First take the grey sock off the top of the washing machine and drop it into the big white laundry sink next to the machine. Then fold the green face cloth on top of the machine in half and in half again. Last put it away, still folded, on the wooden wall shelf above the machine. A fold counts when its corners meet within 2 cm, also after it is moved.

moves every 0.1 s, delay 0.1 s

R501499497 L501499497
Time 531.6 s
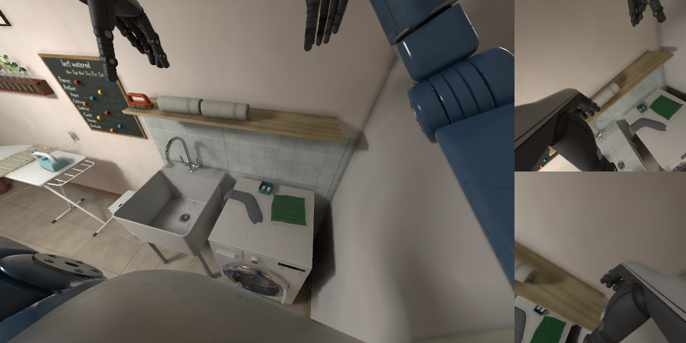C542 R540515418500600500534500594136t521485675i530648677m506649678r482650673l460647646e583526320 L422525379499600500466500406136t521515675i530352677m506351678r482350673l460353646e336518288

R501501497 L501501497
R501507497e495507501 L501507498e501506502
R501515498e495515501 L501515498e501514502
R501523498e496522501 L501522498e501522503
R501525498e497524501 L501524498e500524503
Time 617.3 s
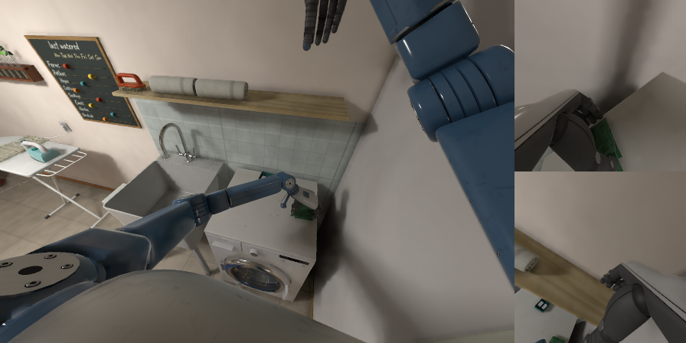C542 R539515417500600500534500594136t521484675i530648677m506649678r482650673l460647646e581525320 L564707391506599509402504519086t521486677i530379678m506379678r483381673l461379655e438632342

L501483499i500498500
L500490499
hold
hold
L497499499499500498500m500501500r500501500l500499500
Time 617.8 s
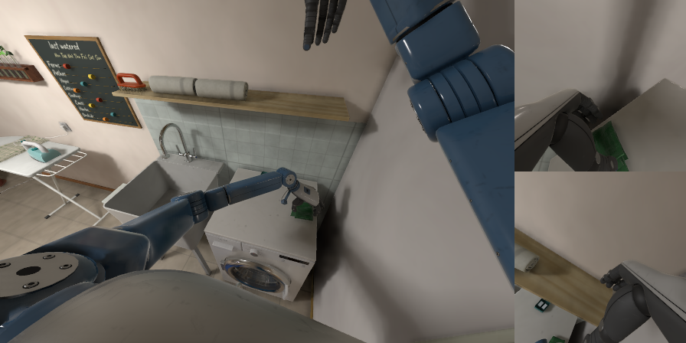C542 R539514417500600500534500594136t521484675i530648677m506649678r482650673l460647646e581525320 L564702391506599509402504519089t521488677i530378678m506378678r483377673l461374655e436630344

L494499500498501496500t500497500i500504500m500504500r500504500l500502500
L492500501498501496500t500493500i500507500m500508500r500507500l500506500
L493500501498502496500t500490500i500510500m500510500r500510500l500508499
L493500501497502496500t500490500i500510500m500511500r500511500
L493501501497501496500t500490500i500511500m500511500r500511500l500506499
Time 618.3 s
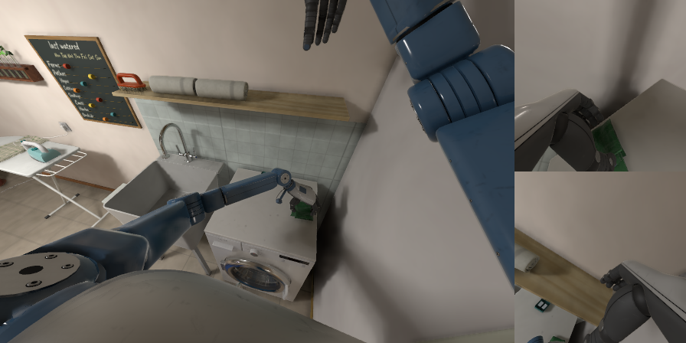C542 R539514417500600500534500594136t521484675i530648677m506649678r482650673l460647646e581526320 L561702392513599506403511521072t521481677i530387678m506387678r483386673l461383655e433632342

L493501500497501496500t500490500i500511500m500511500r500510500l500507500
L493500501498501496500t500490500i500511500m500510500r500510500l500510500
L493500501498501496500t500490500i500510500m500510500r500511500l500510500
L493501501497501496500t500490500i500510500m500510500r500511500l500510500
L493501501497501495500t500489500i500506500m500506500r500506500l500510500
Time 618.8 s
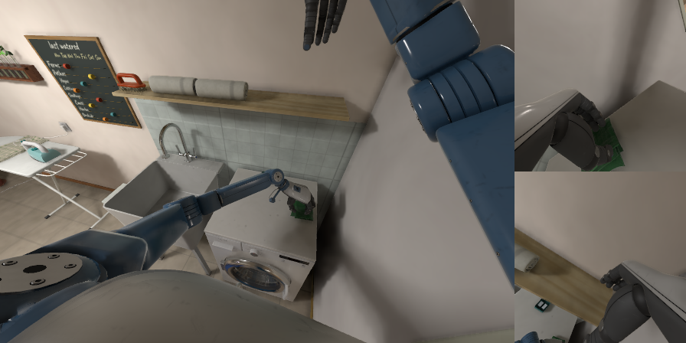C542 R539515417500600500534500594136t521484675i530648677m506649678r482650673l460647646e581526320 L557703393520598501404520522039t521465677i530404678m506405678r483404673l461396655e430634340

L493500501497502495500t500495500i500506500m500506500r500505500l500511500
L493500501497502496500t500495500r500504500l500505500
L493500501498501496500t500497499i500503499m500502499l500505500
L493501500498501496500t500491498i500505499m500503499l500502500
L493502500497501496500t500499500i500501500m499500500
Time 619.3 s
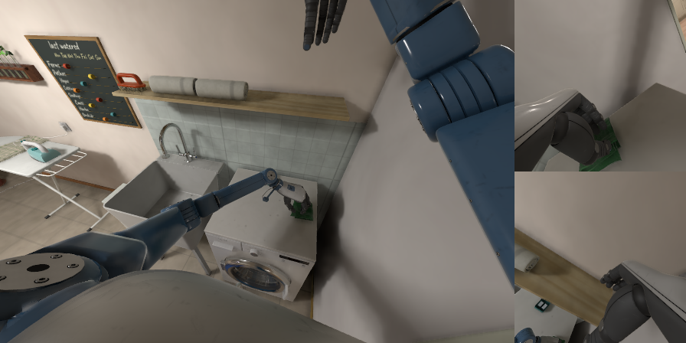C542 R539515417500600500534500594136t521484675i530648677m506649678r482650673l460647646e581525320 L554703394529596496407529523022t522455677i529412678m506412678r483411673l461408655e429636338

L495501501497501496500
L495503500498501497500i500498500m500499500
L496505499499501498500t500501500
L498505499
L499505500
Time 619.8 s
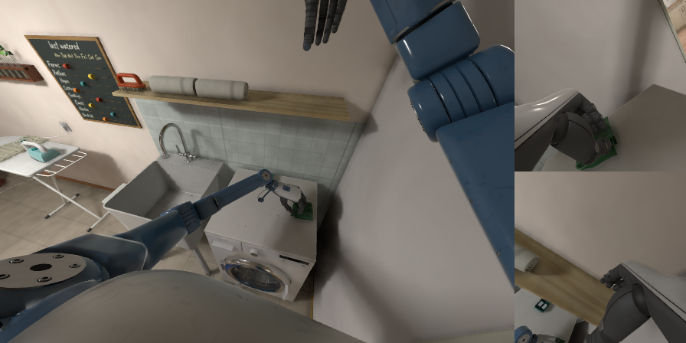C542 R539515417500600500534500594136t521484675i530648677m506649678r482650673l460647646e582526320 L551705394535593491410536524021t521455677i530413678m506412678r483412673l461408655e429638335

L500505499
hold
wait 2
L500499499
hold
L500501500
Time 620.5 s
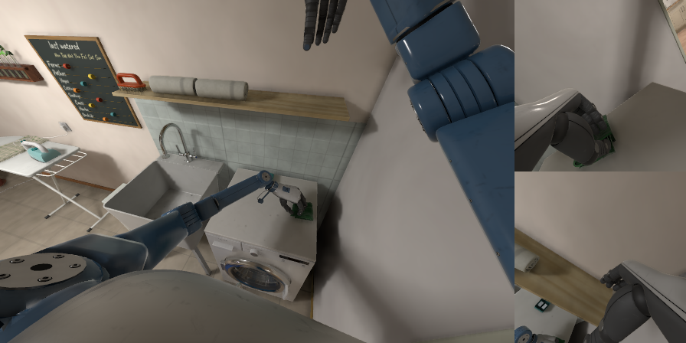C542 R539514417500600500534500594136t521484675i530648677m506649678r482650673l460647646e582526320 L551707395534594491410535524021t521455677i530413678m506412678r483412673l461408655e429639335

L500503500
L500504500
L501504499
L501503498
L501503498
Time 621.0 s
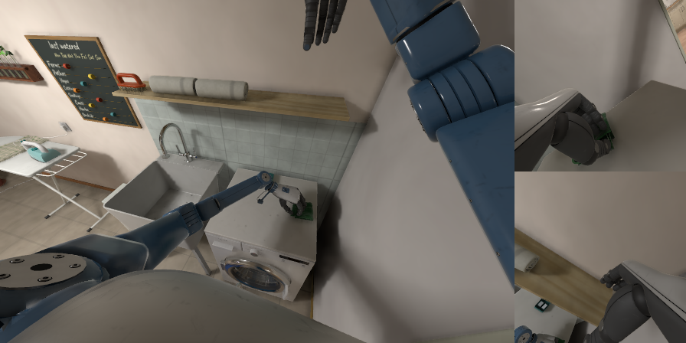C542 R539515417500600500534500594136t521484675i530648677m506649678r482650673l460647646e582526320 L551709395534594491410535524021t521455677i530413678m506412678r483412673l461408655e431639335

L500503499
L500502499
L500502499
L500503498
L500504498
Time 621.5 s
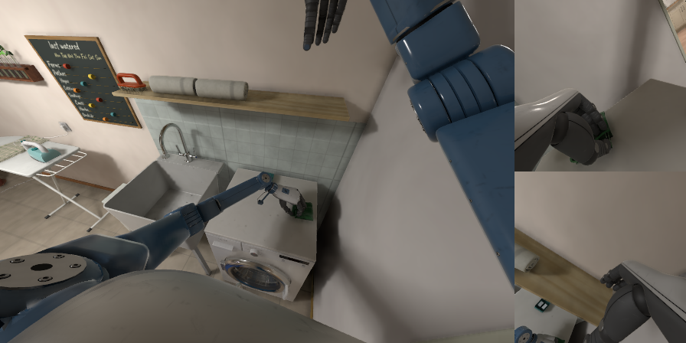C542 R539514417500600500534500594136t521484675i530648677m506649678r482650673l460647646e582526320 L551711395534594491410535524020t522454676i530413678m506412678r483412673l461408655e432640335

L500505498
L501498498t500504501
hold
L501499499t500505501
hold
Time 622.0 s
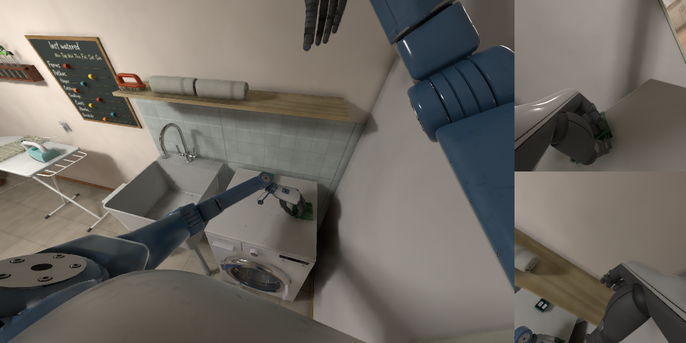C542 R539515418500600500534500594136t521484675i530648677m506649678r482650673l460647646e582526320 L551711395534594491409535524020t521454676i530412678m506412678r483412673l461408655e432640335

hold
Lt499504501
L500500499499500498500t499499500i500502500m500502500r500503500l500503500
L499500499498500494500t500496500i500504500m500504500r500505500l500505500
L498501499498500491500m500504500r500505500l500505500
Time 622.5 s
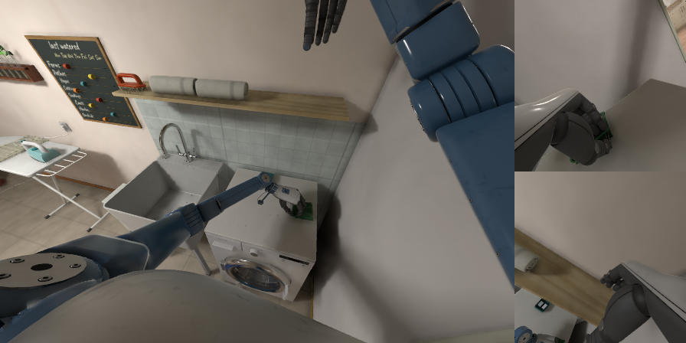C542 R539514418500600500534500594136t521484675i530648677m506649678r482650673l460647646e582526320 L551711395535593491410536524020t522454676i529413678m506413678r483412673l461409655e432640335

L498501499497500490500t500496500i500504500m500504500r500505500l500505500
L499501498497500489500t500497500i500504500m500505500r500505500l500505500
L499501498497500489500t500497500i500504500m500505500r500505500l500505500
L499501498498500491500t500497500i500505500m500505500r500505500l500505500
Lt500497501i500505500m500505500r500505500l500505500
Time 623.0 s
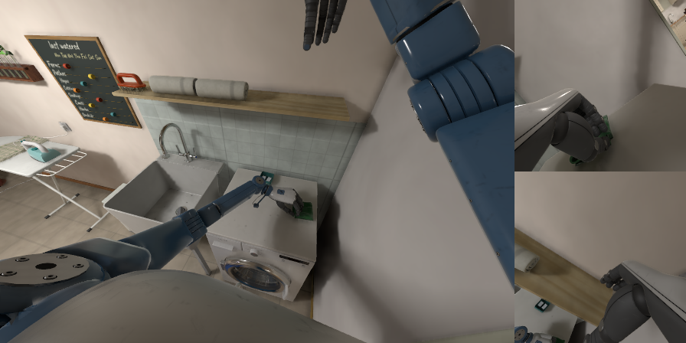C542 R539514417500600500534500594136t521484675i530648677m506649678r482650673l460647646e582525320 L551711395551585487418553522007t522448676i530419678m506419678r483421673l461418655e434644330

L501498498t500497501i500505500m500506500r500505500l500505500
L501495498t500496500i500506500m500506499r500505500l500505500
L501494499t499503500i500495500m500496499r500492500l500492500
Lt499507499i500487500m500490499r500487500l500489500
Lt499509499i500485500m500488499r500491499
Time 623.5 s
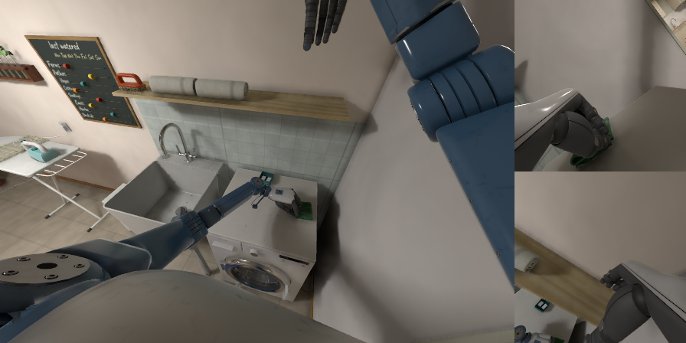C542 R539515418500600500534500594136t521484675i530648677m506649678r482650673l460647646e582526320 L551710395554583486420556521001t522446677i530424679m506423678r483426673l460423655e435645329

L500498498t500505499i500495499m500494499r500495500l500494500
Lt500501500i500502499m500499500
Lm500502501
L500495498i500502500
L501487498
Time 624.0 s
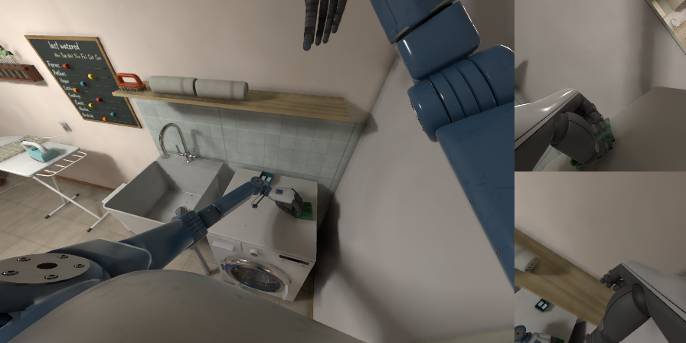C542 R539514417500600500534500594136t521484675i530648677m506649678r482650673l460647646e582526320 L551710395554583486420556521018t521453676i530414678m506413678r483415673l460411655e434645329

L501480499
L500477499
L499481499
L500489498
L501496498499500500500
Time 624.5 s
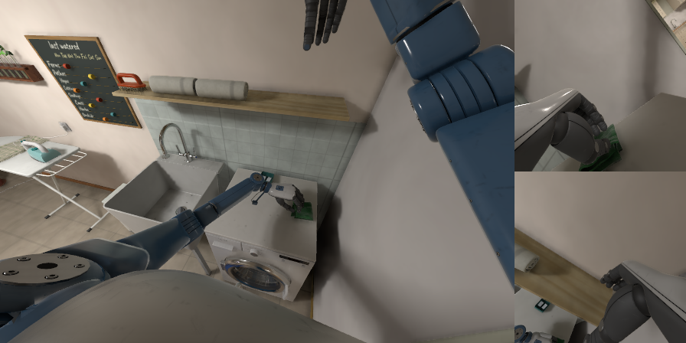C542 R539514417500600500534500594136t521484675i530648677m506649678r482650673l460647646e582526320 L551702395554583486420556522017t521453677i530415678m506414678r483414673l460411655e430644330

L501499499e506496505
Le506496505
hold
hold
L502498500499495502500t500503500i500496500m500497499r500496500l501497500
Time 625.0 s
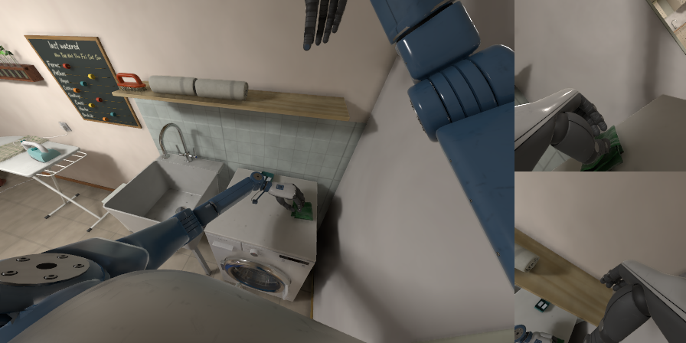C542 R539514418500600500534500594136t521484675i530648677m506649678r482650673l460647646e581525320 L551701395554583486420556521017t521453677i530415678m506414678r483414673l460411655e430643330

L505497502497489505500t500507500i500493500m500493499r500493500l501493500
L508497504496483508500t500510500i500490500m500490500r500490500l500491500
L510496506495479510500t500510500i500490500m500490500r500490500l500491500
L511497506494478511500
L511496507495478510500m500497500l500497500
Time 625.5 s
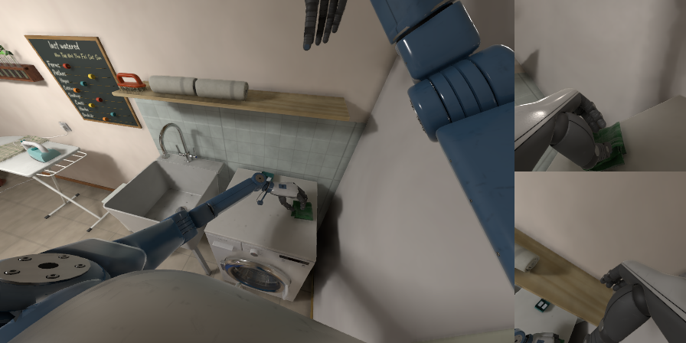C542 R539514417500600500534500594136t521484675i530648677m506649678r482650673l460647646e582525320 L553701398547588491412547500037t521462677i530405678m506404678r483404673l461401655e425644329

L511496506496479509500
L510495506496480509500e505498502
L511495506496480509500e512502500
L512497505495480509500e518504499
L512497506496479510500
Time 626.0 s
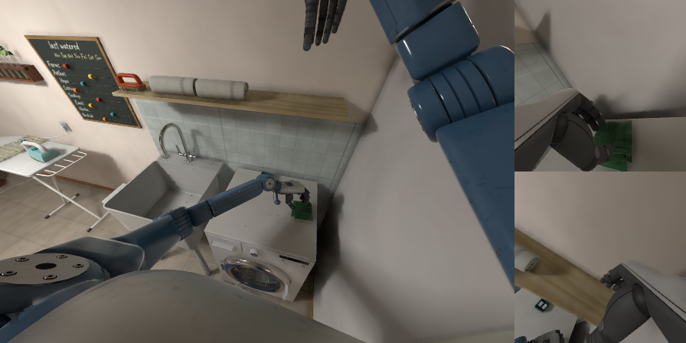C542 R539515418500600500534500594136t521484675i530648677m506649678r482650673l460647646e582526320 L558700402533594496412529462043t521465677i530402678m506401678r483401673l461399655e423641331

L512498507495478511500
L513498508495476511500
L513499508495475512500
L513500508495475513500
L512500508495476513500e547492508
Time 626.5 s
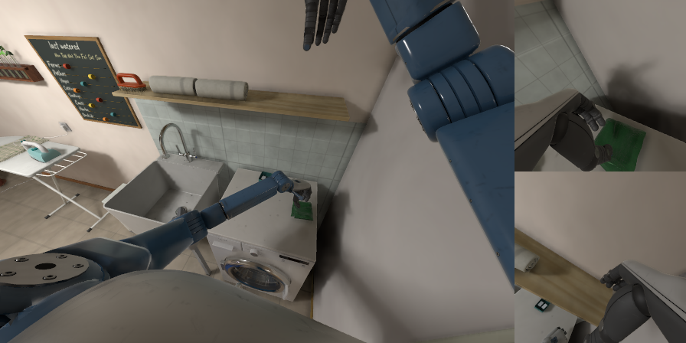C542 R539515418500600500534500594136t521484675i530648677m506649678r482650673l460647646e581526320 L562700407518598494431508428043t521465677i530402678m506401678r483401673l461399655e437644330

L511502508495476513500e548486510
L510502509495477512500
L510502507495478512500
L508501505496483510500
L506500503498488507500
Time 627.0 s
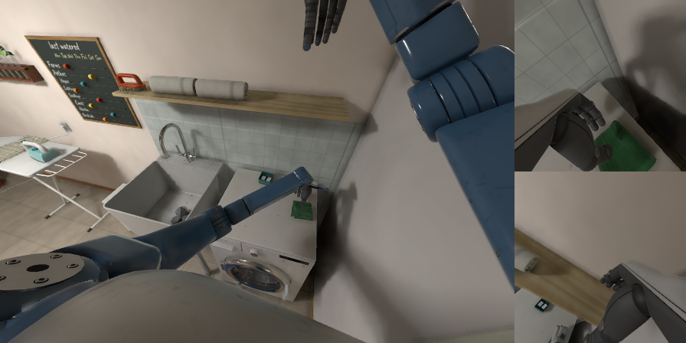C542 R539515417500600500534500594136t521484675i530648677m506649678r482650673l460647646e581526320 L566703411502599486467487406043t521465677i530402678m506401678r483401673l461399655e460640333

L502499502500494504500
L500499499500498502500
hold
hold
hold
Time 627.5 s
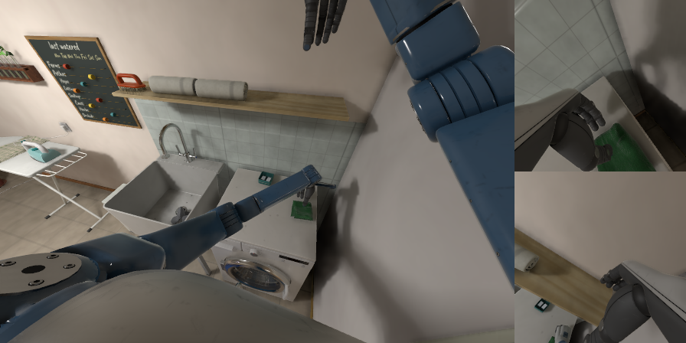C542 R539515417500600500534500594136t521484675i530648677m506649678r482650673l460647646e581526320 L567703413497598483479482404043t521465677i530402678m506401678r483401673l461399655e467637333

L501499499
L500500499500500501500
L499501499498500501500
L497503500496500501500
L497503500496500501500
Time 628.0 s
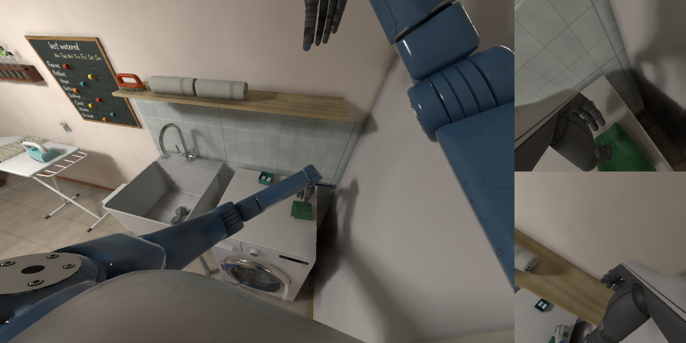C542 R539515417500600500534500594136t521484675i530648677m506649678r482650673l460647646e581526320 L567704413496598481479481404043t521465677i530402678m506401678r483401673l461399655e468636334

L498504499
L500504499
L499505499
L499505499
L499505498
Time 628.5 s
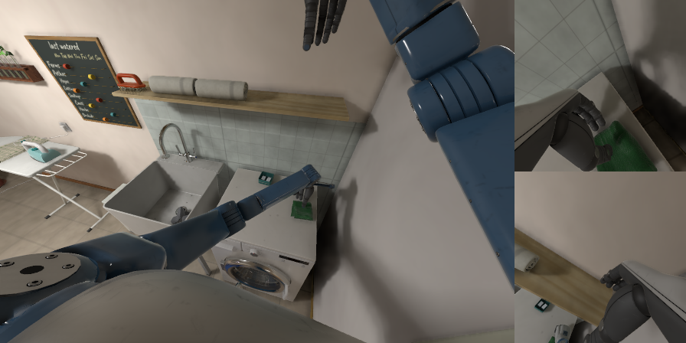C542 R539515417500600500534500594136t521484675i530648677m506649678r482650673l460647646e581526320 L567707413495597478479477405043t521465677i530402678m506401678r483401673l461399655e470635334

L500504498
L500504499
L500504499
L500505499
L500505499
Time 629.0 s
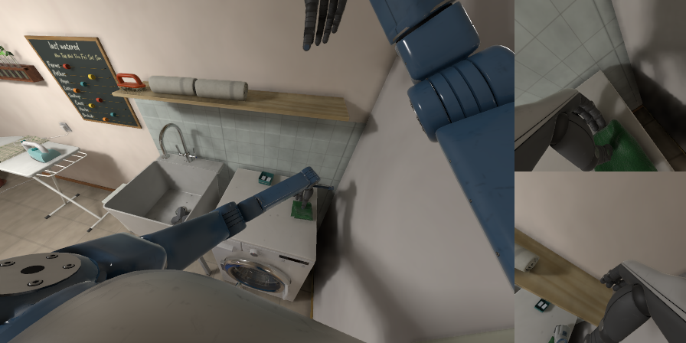C542 R539515417500600500534500594136t521484675i530648677m506649678r482650673l460647646e581526320 L567710413495597478479478405043t521465677i530402678m506401678r483401673l461399655e470636333

L500505499
L500504498
L500504498
L499505498
L499507498i500500501
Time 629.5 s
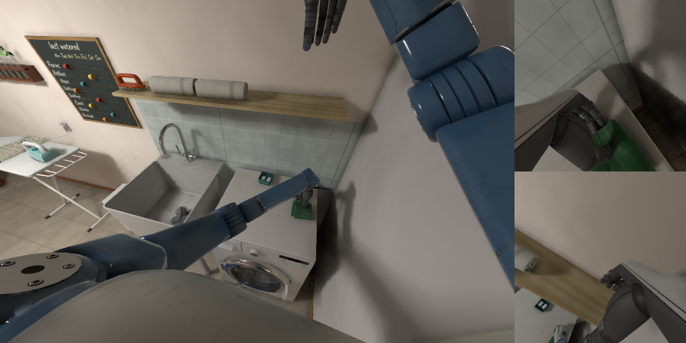C542 R539515417500600500534500594136t521484675i530648677m506649678r482650673l460647646e581526320 L567712413495598478479478405043t521466677i530402677m506401678r483401673l461399655e471636333

L500498498t501495500i500501501m500503500r500504500l500503500
Lt501494500i500502501m500504500r500505500l500505500
Li500504500m500505500r500505500l500505500
Lt500495500i500505500m500504500r500505500l500505500
L499499498t500495500i500505500m500504500r500505500l500505500
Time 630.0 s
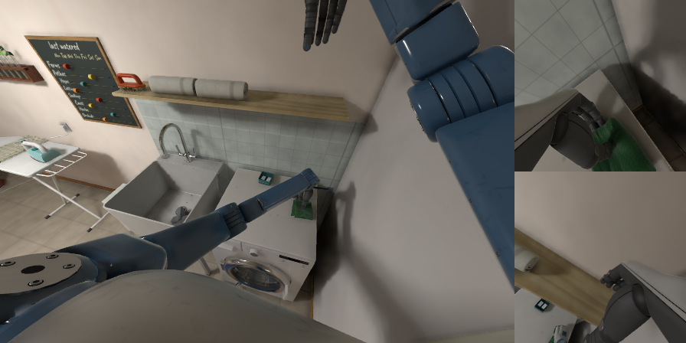C542 R539515418500600500534500594136t521485675i530648677m506649678r482650673l460647646e581526320 L567712413495598478479478405034t522461677i529406678m506406678r483406673l461404655e471636332

Lt500495500i500505500m500505500r500505500l500505500
Lt500495500i500505500r500505500l500505500
L500499499498500501500t500495500i500505500m500505500r500505500l500505500
L500500500496500501500t500494500i500505500m500505500r500505500l500505500
L500499500495500501500t500494499i500506500m500505500r500506500l500506500
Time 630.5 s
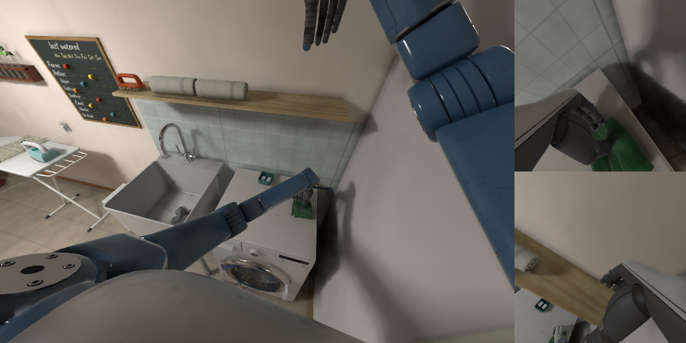C542 R539515417500600500534500594136t521484675i530648677m506649678r482650673l460647646e581526320 L567712413494597476479476405020t522455677i529414678m506413678r483414673l461412655e472636333

L500500499495500501500t500493499i500506500m500505500r500506500l500506500
L500500499496500501500t500493499i500506500m500505500r500506500l500506500
L499500500496500501500i500506500m500505500r500506500l500506500
L500499500496500501500t500499500i500507500m500505500r500506500l500506500
L500500500496500501500i500508499m500505500r500506500l501506500
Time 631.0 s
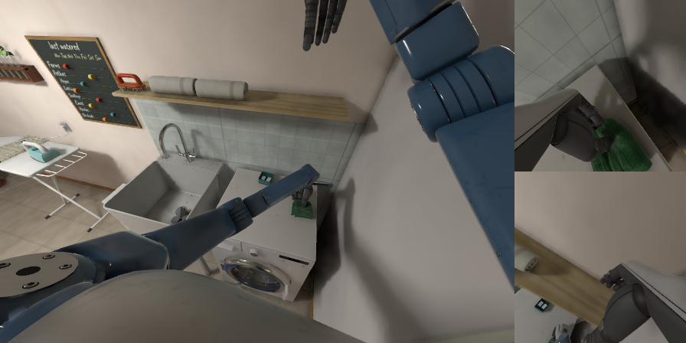C542 R539515417500600500534500594136t521484675i530648677m506649678r482650673l460647646e581526320 L567713413493594468480467408009t522451677i530421679m506420678r483424673l460421655e476632335

Li500509498m500506499r500505499l501505500
Lt500497499m500506500
Li500503499m500506500
Lt500492498m500501499
Lt501481495i499509497m500503497
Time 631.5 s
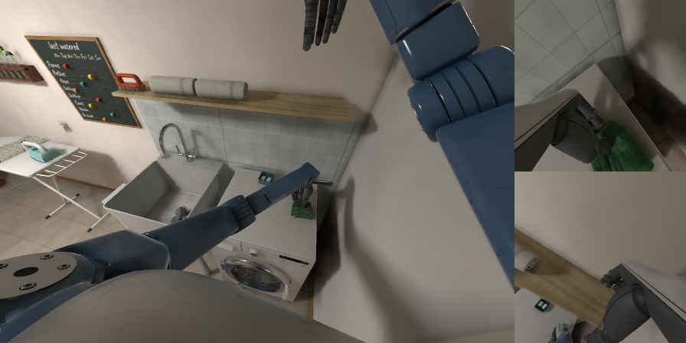C542 R539515417500600500534500594136t521484675i530648677m506649678r482650673l460647646e581526320 L567713413492593465480464409007t522455678i530426679m505427679r483429672l461427655e479630335

L499499498t502469490i499515494m501506496
Lt504460485i498521491m501509495
hold
hold
L499495497502500500500m501509496
L499488495503500500500
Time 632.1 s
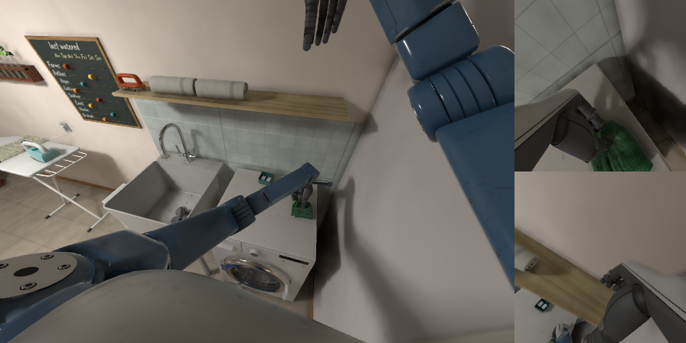C542 R539515417500600500534500594136t521484675i530648677m506649678r482650673l460647646e581526320 L567713413492593465480464409003t522451677i530426679m506427678r483429672l461427655e479630335

L499482494505500499500
L499479493505500498500
L498481492504500499500t503463485m500510495
L499482494504500499500
L500488496i497522491
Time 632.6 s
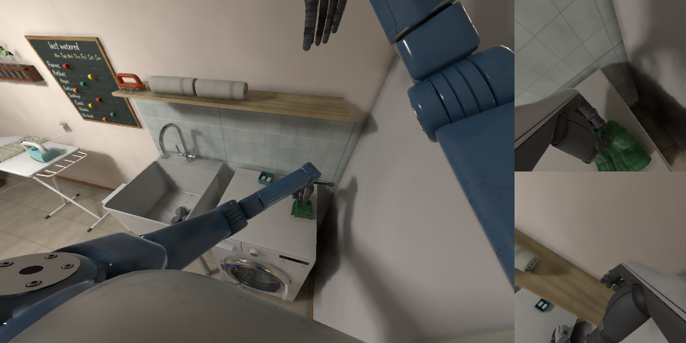C542 R539515417500600500534500594136t521484675i530648677m506649678r482650673l460647646e581526320 L566705411494596473480472406003t522450677i530426679m506426678r483429672l461427655e471635334

L500494498
Lt504463485i499523491
hold
hold
Lt504462485
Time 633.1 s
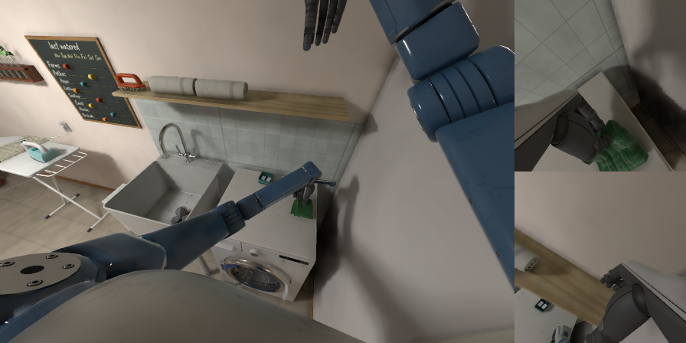C542 R539515417500600500534500594136t521485675i530648677m506649678r482650673l460647646e581526320 L566702410494597475480474406002t521450677i529426679m505427678r483429672l461427655e469636334

hold
L498495496501501500500
L496487492503501499500i498523491
L494479487505500499500
L493474483506500499500m502511496e482507499
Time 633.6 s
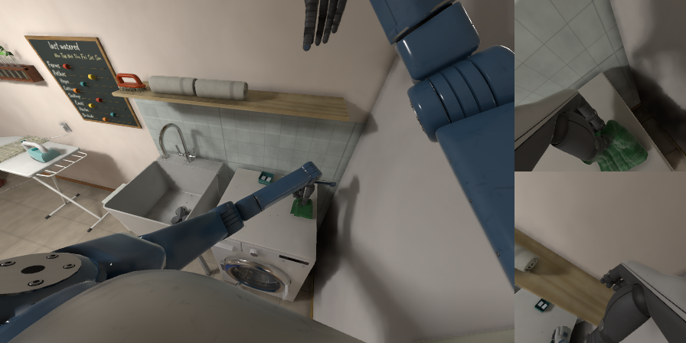C542 R539515417500600500534500594136t521484675i530648677m506649678r482650673l460647646e581526320 L565700409495597477479476405002t521449677i528425679m505427678r483429672l461427655e467637333

L491474480506500499500e480507498
L489476478506501499500t506462485e479508496
L486480475504501499500e480509494
L484484473503500500500e481509494
L485488474501500500500m500511495
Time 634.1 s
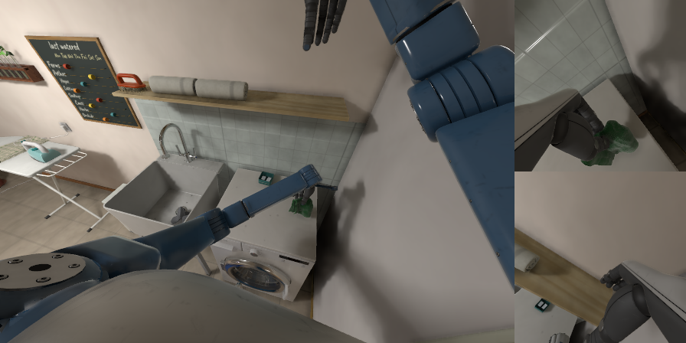C542 R539515417500600500534500594136t521484675i530648677m506649678r482650673l460647646e581526320 L561689401497599488478488403002t520450677i525426679m506427678r483429672l461427655e454643331

L488491479501500500500
L492495485i503524491
L496497492
Lt505461485
L501499498
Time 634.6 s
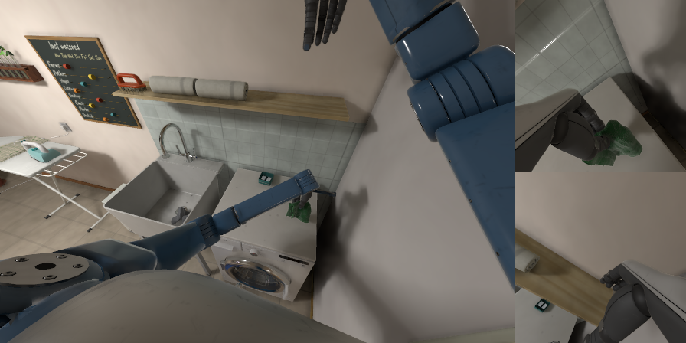C542 R539515418500600500534500594136t521484675i530648677m506649678r482650673l460647646e581526320 L555684392498600492478492403001t522449677i529426679m505428679r483429672l461427655e447647328

hold
hold
hold
hold
hold
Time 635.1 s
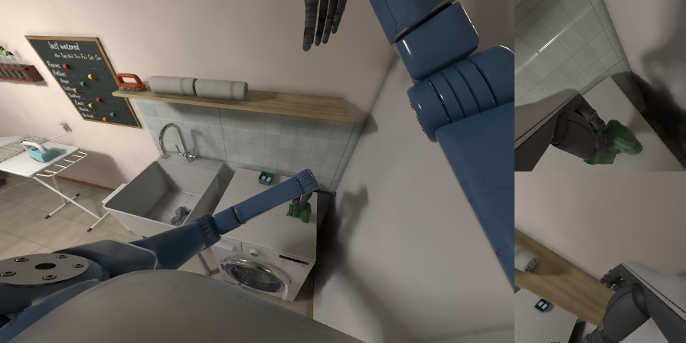C542 R539515418500600500534500594136t521484675i530648677m506649678r482650673l460647646e581526320 L555684391498600491478491403001t523449678i530425679m505428679r483429672l461427655e447646328

hold
hold
hold
hold
hold
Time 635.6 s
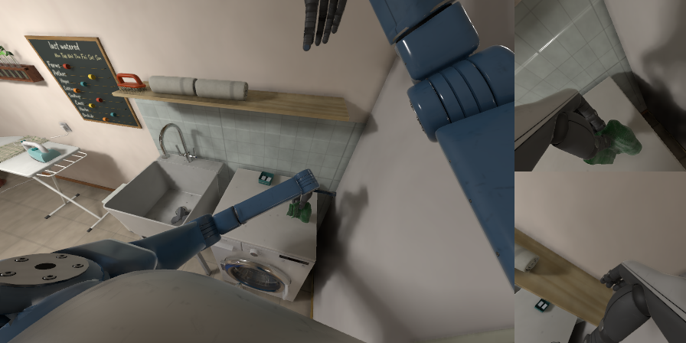C542 R539515418500600500534500594136t521484675i530648677m506649678r482650673l460647646e581526320 L555684391498600491478491403001t523449678i530425679m505428679r483429672l461427655e447646328

hold
hold
hold
L501509503498500501500
L502518508495500501500
L503523513492500501500
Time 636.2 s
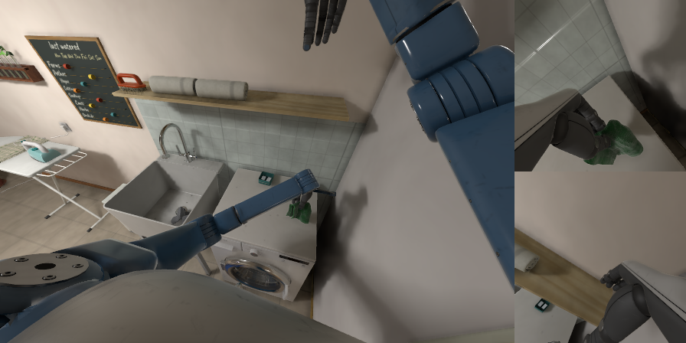C542 R539515418500600500534500594136t521484675i530648677m506649678r482650673l460647646e581526320 L555685392497599490478490403001t523449678i530426679m505428679r483429672l461427655e448646328

L503521517492500502500
L504519519493500502500
L504517519494500501500
L504516519496500501500
L504514520498499500500
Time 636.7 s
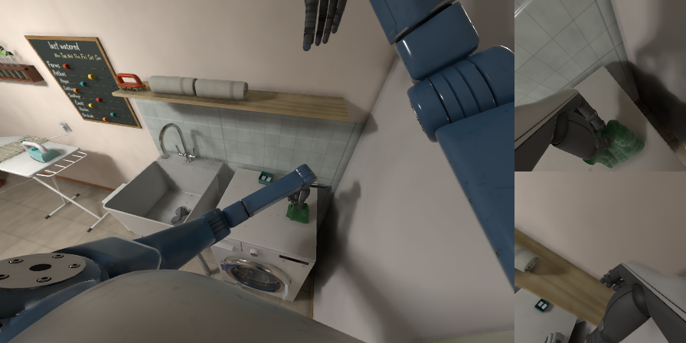C542 R539515418500600500534500594136t521484675i530648677m506649678r482650673l460647646e581526320 L557698401494597475479474406001t523449678i530426679m505428679r483429672l461427655e456643330

L504514520
L504514520501500500500
L505514519
L504511519
L504509517
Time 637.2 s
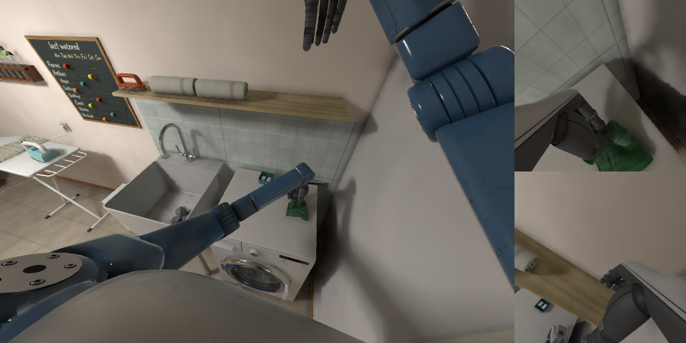C542 R539515417500600500534500594136t521484675i530648677m506649678r482650673l460647646e581526320 L559707411493596472479471407001t523450678i530426679m505428679r483429672l461427655e464638334

L503507514
L502503508
hold
hold
hold
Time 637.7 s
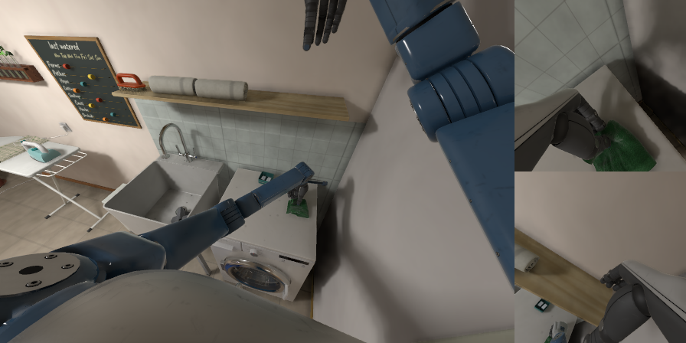C542 R539515417500600500534500594136t521484675i530648677m506649678r482650673l460647646e581526320 L560710416493596473479472406001t523450678i530426679m505428679r483429672l461427655e469634335

hold
L500500500t502462485i498522491m502509495l499499500
L501500502t501476491i499505498m501500497r499492501l499492501
L501499503t498499497i498491499m501488498r500486500l499486501
L501498503t497512499i497481500m500481500r500480501l500483500
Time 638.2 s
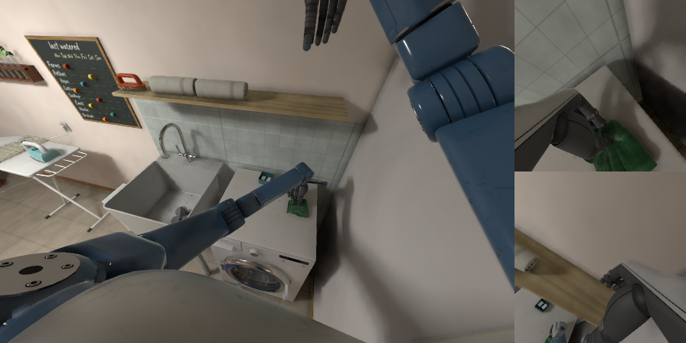C542 R539515417500600500534500594136t521484675i530648677m506649678r482650673l460647646e581526320 L560710417494596473479473406002t524448677i533423680m506425678r482425673l460422656e469634335

L501498503t498516500i498483499m500481500r501488499l500484499
L501496504t499515500i499487498m500487500r500490500l500489499
L501489504501503499500t500505500i499496499m500496500l501494499e502491507
L501482503501507497500t500497500i500503499m500503500r500499500l501501500e496492509
L499479502502510497500i500505500
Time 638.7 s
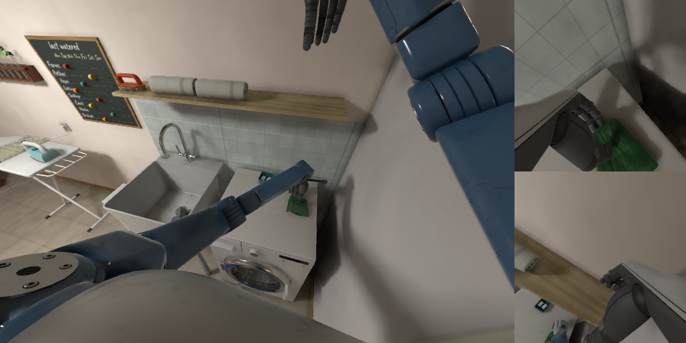C542 R539515417500600500534500594136t521484675i530648677m506649678r482650673l460647646e581526320 L561708420493596474476473407037t521463676i530404678m506405678r482406673l461403655e470632337

L497480500502512496500t500496500m500503500r500502500l500502500
L495487497503517495500
L494494494503522493500
L492498492503526492500
L491499491504527492500
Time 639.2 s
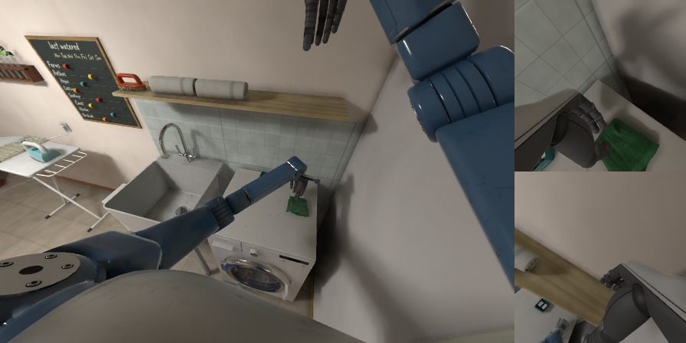C542 R539515417500600500534500594136t521484675i530648677m506649678r482650673l460647646e581526320 L559701419495598482447482417028t521459676i530409678m506408678r482408672l461406655e459634338

L490500490504527492500
L490500489504527491500
L489501490503527491500
L489501490503527492500
L490500491503527492500
